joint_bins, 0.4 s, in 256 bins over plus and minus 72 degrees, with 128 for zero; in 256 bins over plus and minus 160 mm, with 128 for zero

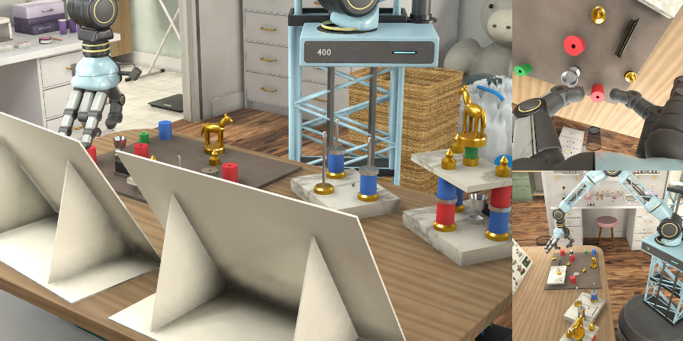R joints 59 45 15 92 -15 46 -23, 544 -545 94, -1 1 -100, 97 -24 -1, 41, tips 0 -34 158, 30 125 156, 0 31 160, -30 125 157. Torso joints 506. Camera 2351 1 659, -94 -10 -34, -10 99 -2

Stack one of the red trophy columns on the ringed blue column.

131 134 128 122 126 128 119 69 128 128 128 128 128 128 128 128 128 128 128 128 128
